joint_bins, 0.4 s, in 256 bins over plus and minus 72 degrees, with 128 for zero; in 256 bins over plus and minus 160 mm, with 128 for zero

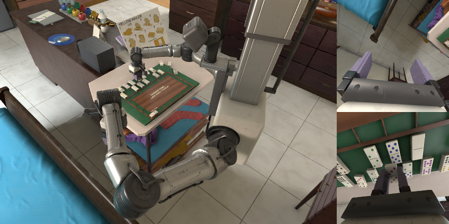R joints 85 43 -91 66 88 -84 -131, 645 -365 56, 1 0 -100, 43 90 1, 23. L joints 125 56 -103 113 114 -98 56, 438 281 303, 0 0 -100, 0 -100 0, 94. Torso joints 232. Base. Camera 90 761 1010, 20 -67 -72, -95 -31 3

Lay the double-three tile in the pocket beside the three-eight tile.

130 130 126 163 126 127 159 48 128 128 128 128 128 128 128 255 129 128 128 128
